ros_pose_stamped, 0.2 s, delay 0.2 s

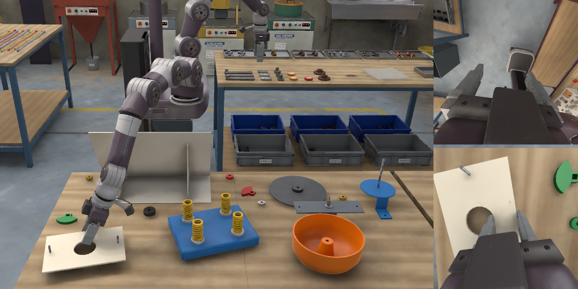R -243 -677 41, -43 -7 -90, -20 98 2, 47. L 397 299 334, 0 0 -100, 0 -100 0, 94. Base. Camera 96 -1803 914, 5 89 -45, 100 -4 2
right_pose: {position: {x: -0.2426, y: -0.6768, z: 0.0405}, orientation: {x: 0.101, y: -0.970, z: 0.015, w: 0.223}}
right_gripper: {position: 0.0474}
left_pose: {position: {x: 0.3974, y: 0.2989, z: 0.3341}, orientation: {x: -1.000, y: 0.000, z: 0.000, w: 0.001}}
left_gripper: {position: 0.0940}
base: {forward: 0.0000, left: 0.0000, turn_left: 0.000}

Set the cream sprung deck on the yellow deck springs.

right_pose: {position: {x: -0.1823, y: -0.6628, z: 0.0875}, orientation: {x: 0.104, y: -0.969, z: 0.021, w: 0.221}}
right_gripper: {position: 0.0371}
left_pose: {position: {x: 0.3984, y: 0.3006, z: 0.3332}, orientation: {x: -1.000, y: 0.000, z: 0.000, w: 0.001}}
